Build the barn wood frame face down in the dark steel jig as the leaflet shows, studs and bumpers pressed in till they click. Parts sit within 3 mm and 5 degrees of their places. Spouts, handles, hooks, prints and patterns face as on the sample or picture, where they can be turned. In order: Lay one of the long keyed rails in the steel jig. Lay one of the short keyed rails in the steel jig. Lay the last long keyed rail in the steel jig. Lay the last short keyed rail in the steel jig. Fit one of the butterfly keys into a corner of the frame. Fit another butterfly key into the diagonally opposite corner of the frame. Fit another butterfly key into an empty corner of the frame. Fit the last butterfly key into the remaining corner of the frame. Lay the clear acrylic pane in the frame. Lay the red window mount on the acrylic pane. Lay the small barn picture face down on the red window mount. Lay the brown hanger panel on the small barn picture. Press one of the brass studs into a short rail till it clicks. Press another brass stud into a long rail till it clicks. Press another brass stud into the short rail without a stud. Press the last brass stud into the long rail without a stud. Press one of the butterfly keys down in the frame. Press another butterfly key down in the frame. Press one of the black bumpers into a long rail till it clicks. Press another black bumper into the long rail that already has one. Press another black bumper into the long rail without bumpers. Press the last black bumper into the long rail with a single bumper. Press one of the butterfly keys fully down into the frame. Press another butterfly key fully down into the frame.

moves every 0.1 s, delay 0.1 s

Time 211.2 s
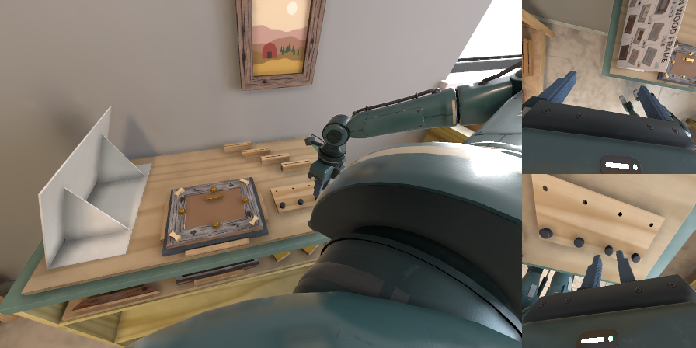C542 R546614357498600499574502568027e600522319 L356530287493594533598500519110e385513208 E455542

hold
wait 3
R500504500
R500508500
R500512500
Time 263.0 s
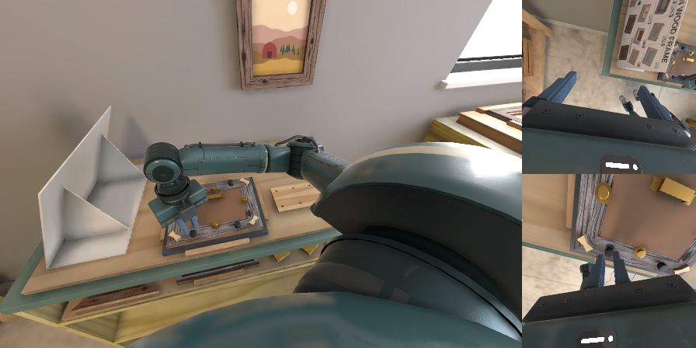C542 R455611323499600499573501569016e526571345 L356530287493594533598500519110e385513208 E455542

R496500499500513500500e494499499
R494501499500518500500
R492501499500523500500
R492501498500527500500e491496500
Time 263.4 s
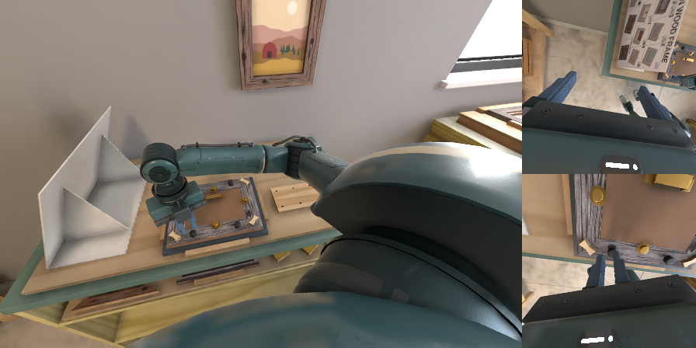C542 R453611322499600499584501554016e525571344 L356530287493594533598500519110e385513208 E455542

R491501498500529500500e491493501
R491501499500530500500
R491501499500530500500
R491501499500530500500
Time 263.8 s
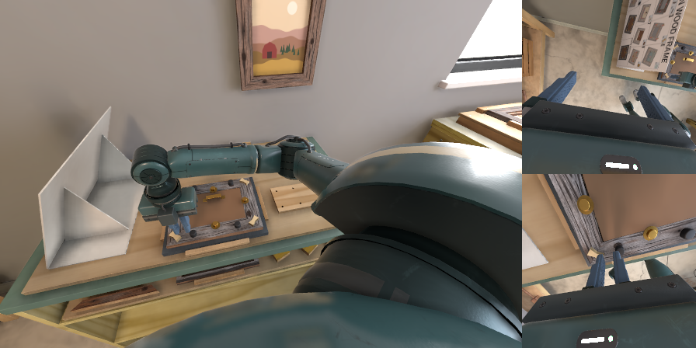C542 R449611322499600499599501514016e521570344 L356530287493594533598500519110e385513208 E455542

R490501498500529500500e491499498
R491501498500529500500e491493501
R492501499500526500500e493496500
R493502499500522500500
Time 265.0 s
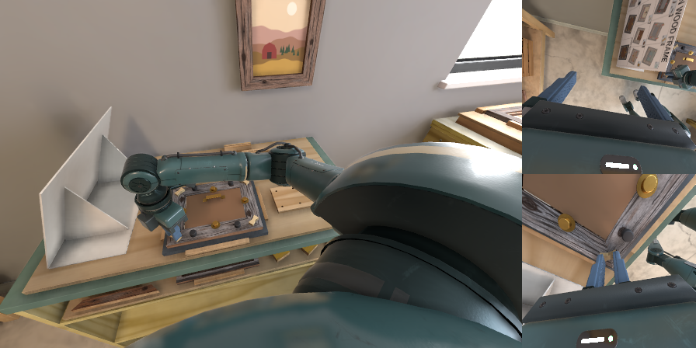C542 R443616321498600499586501448016e516573342 L356529287493594533598500519110e385514209 E455542

R507522506
R507523506
hold
hold
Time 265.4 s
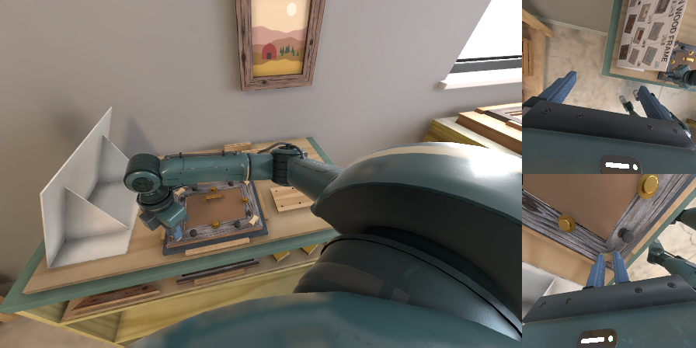C542 R443616322497600499586502448016e517573343 L356529287493594533598500519110e384514209 E455542

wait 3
R506520505
R505517504
R504513503
R502508501
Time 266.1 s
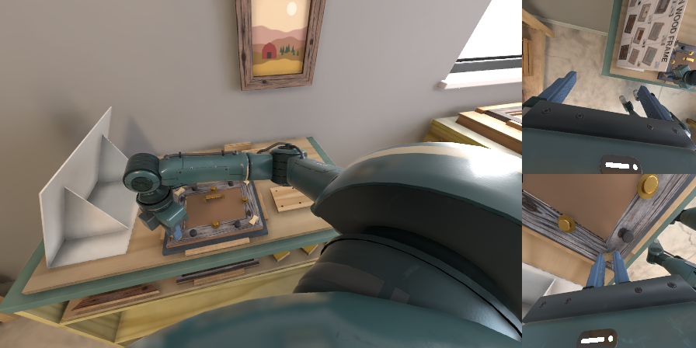C542 R443616322498600499586501448016e516573342 L356529287493594533598500519110e385513209 E455542

R501503500
R500497499
R500490499500499499500
R501483500500496500500
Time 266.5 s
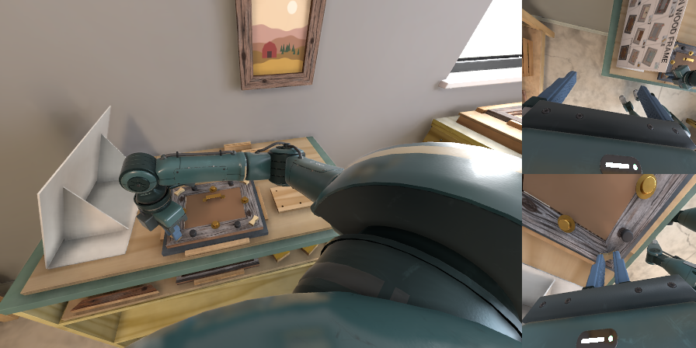C542 R443615321500600499585500448016e516573341 L356529287493594533598500519110e385513208 E455542

R504486501500488500500
R507491501500481500500
R509495501500475500500
R511496502500471500500
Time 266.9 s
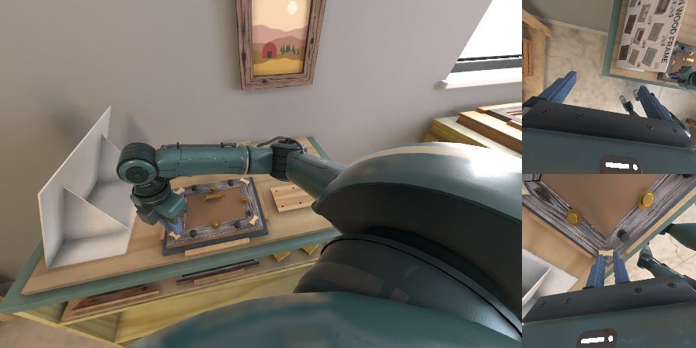C542 R445609321500600499594500467016e516570343 L356529287493594533598500519110e385513208 E455542

R511496502500469500500e510490507
R511496502500469500500
R511496502500469500500
R511496501500470500500
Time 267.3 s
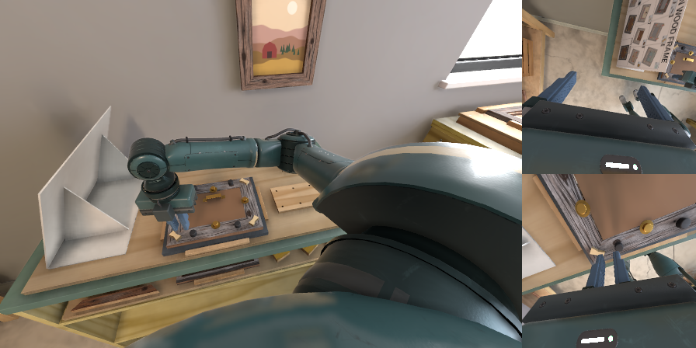C542 R450608322499600499599501514016e521566346 L356529287493594533598500519110e385513208 E455542

R509496502500473500500
R508497501500478500500
R506498501500484499500
R504499500500489499500
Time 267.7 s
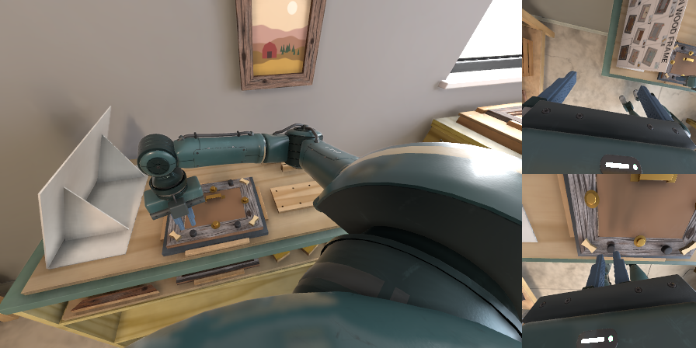C542 R454606322499600499587501549016e525564347 L356529287493594533598500519110e385513208 E455542

hold
R500500501500499500500
hold
R500500500
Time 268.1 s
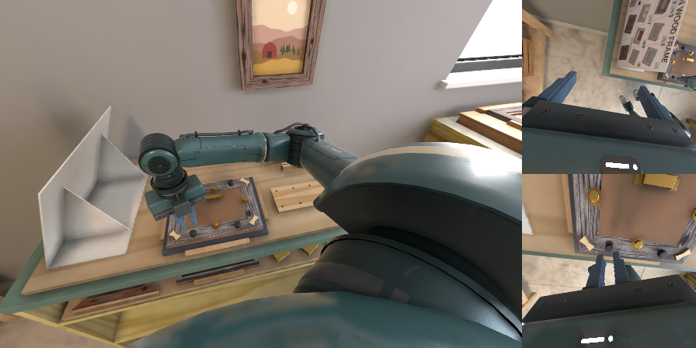C542 R455606323500600499583500555016e525564348 L356529287493594533598500519110e385513208 E455542

hold
hold
R500501500
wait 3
R501497503500500500540
R502494508500500500540
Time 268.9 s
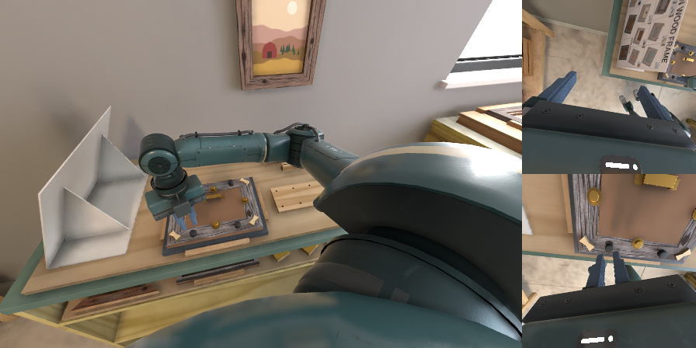C542 R455606323500600499583500555017e525564348 L356529287493594533598500519110e385513208 E455542

R504488515500501500540
R506484520500502500540
R508480525500503500540
R509478528500503500540
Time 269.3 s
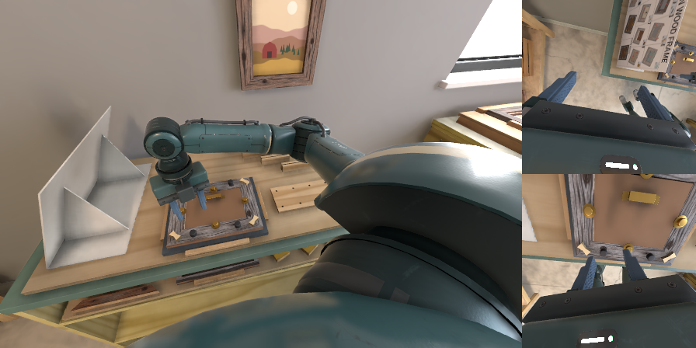C542 R457600330500600499584501553053e528561349 L356530287493594533598500519110e385513208 E455542

R508476530500503500532e512481506
R508477529500503500500e511476506
R508478527e512478505
R507482523500502500500
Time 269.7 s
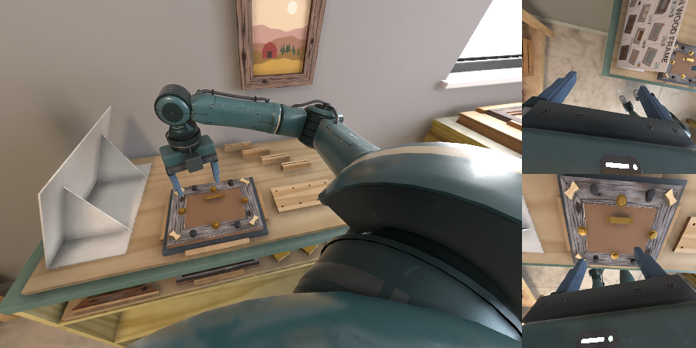C542 R461590343500600499587501550089e534553351 L356530287493594533598500519110e385513208 E455542

R505487516
R503492511500501500500
R501497505
hold
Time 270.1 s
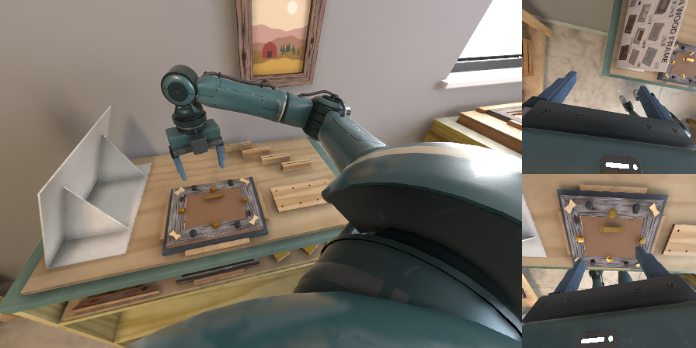C542 R462584349499600499588501548090e536549352 L356529287493594533598500519110e385513208 E455542

hold
hold
hold
hold
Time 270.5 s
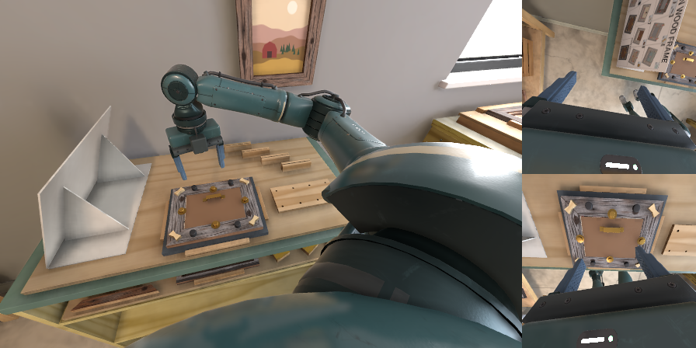C542 R462584349499600499588501548090e536549352 L356529287493594533598500519110e385513208 E455542

hold
hold
hold
hold
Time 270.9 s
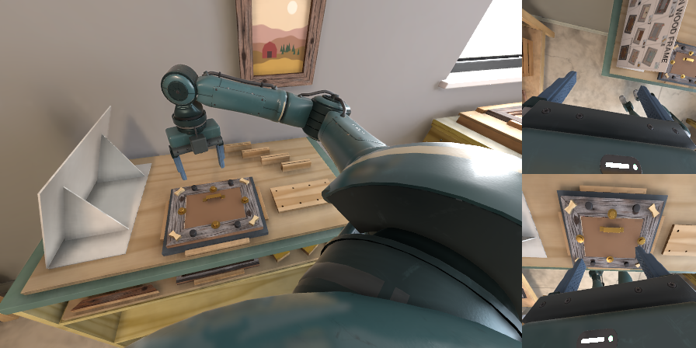C542 R462584349499600499588501548090e536549352 L356529287493594533598500519110e385513208 E455542

done
